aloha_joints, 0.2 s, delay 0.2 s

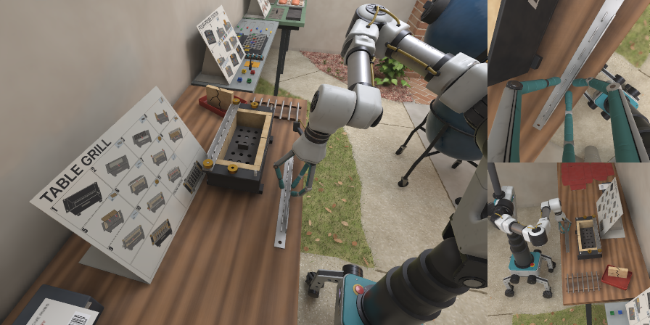R joints 110 37 -106 137 86 -77 -89, 457 -50 899, 13 2 -99, -98 -14 -13, 24, tips 0 -25 199, 13 7 199, -14 8 200. Torso joints 292. Base. Camera 447 443 1462, 22 -68 -70, -94 -34 3
[1.925, 0.652, -1.845, 2.383, 1.504, -1.344, -1.559, 0.14, 0.000, -0.025, 0.199, 0.013, 0.007, 0.199, -0.014, 0.008, 0.200, 0.292, 0.000, 0.000, 0.000]

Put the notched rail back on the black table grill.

[1.925, 0.650, -1.845, 2.379, 1.504, -1.344, -1.561, 0.16, 0.000, -0.013, 0.199, 0.021, 0.012, 0.199, -0.021, 0.012, 0.200, 0.292, 0.000, 0.000, 0.000]
